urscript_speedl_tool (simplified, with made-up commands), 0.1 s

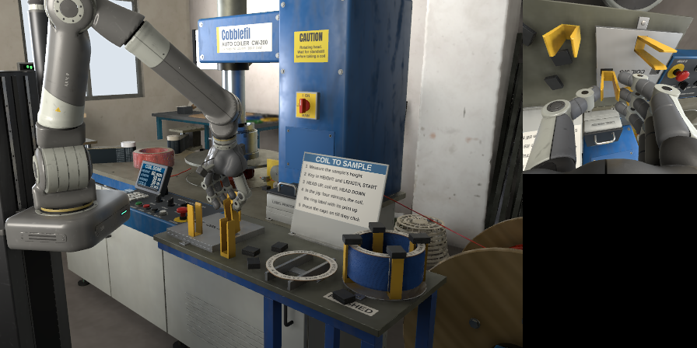R -89 369 1252, 3 95 32, -73 -20 65, 29, tips 0 -27 176, 30 22 178, 0 25 179, -30 22 178. Base. Camera 496, 0 23 97, 100 1 0

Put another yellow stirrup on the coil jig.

speedl(in_tool([0.006, -0.006, 0.009, 0.00, 0.00, 0.00]), a=5)
rq_move(231)
set_thumb([0.000, 0.000, 0.000])
set_index([0.000, 0.000, 0.000])
set_middle([0.000, 0.000, 0.000])
set_ring([0.000, 0.000, 0.000])
set_base([0.000, 0.000, 0.00])
